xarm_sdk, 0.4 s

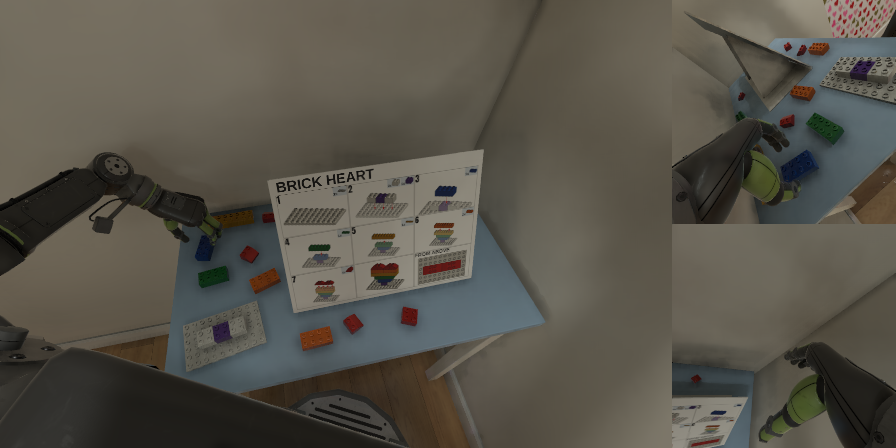R 585 -109 550, -1 0 -100, 100 0 -1, 96, tips 15 -12 123, 21 106 124, 4 106 125, -13 107 122, -28 104 102. L 399 436 55, 0 0 -100, -25 97 0, 51, tips 15 -14 124, 24 -79 125, 6 -80 125, -10 -40 66, -22 -39 59. Base. Camera 95 21 651, 58 15 -80, 25 -97 0
right.set_servo_cartesian([585.1, -109.1, 549.7, -179.7, 0.2, 90.0])
right.set_gripper_position(850)
right.move_thumb(14.9, -12.0, 123.1)
right.move_index(21.1, 105.6, 124.2)
right.move_middle(3.9, 106.2, 125.3)
right.move_ring(-12.5, 106.7, 121.6)
right.move_little(-28.1, 104.4, 102.2)
left.set_servo_cartesian([398.7, 435.7, 54.5, -179.9, 0.0, -165.5])
left.set_gripper_position(450)
left.move_thumb(15.4, -13.5, 124.0)
left.move_index(23.6, -79.1, 125.3)
left.move_middle(6.1, -79.6, 125.3)
left.move_ring(-9.8, -39.8, 65.7)
left.move_little(-21.5, -38.6, 59.1)
base.move(0.0, 0.0, 0.0)

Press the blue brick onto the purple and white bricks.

right.set_servo_cartesian([585.3, -109.0, 549.5, -179.7, 0.2, 90.0])
left.set_servo_cartesian([400.0, 436.6, 34.9, -179.9, 0.4, -165.5])
left.set_gripper_position(356)
left.move_thumb(15.4, -21.5, 124.0)
left.move_index(23.6, -75.1, 125.3)
left.move_middle(6.1, -75.6, 125.3)
left.move_ring(-9.8, -39.9, 65.3)
left.move_little(-21.3, -38.6, 59.1)
base.move(0.0, -0.1, 0.0)
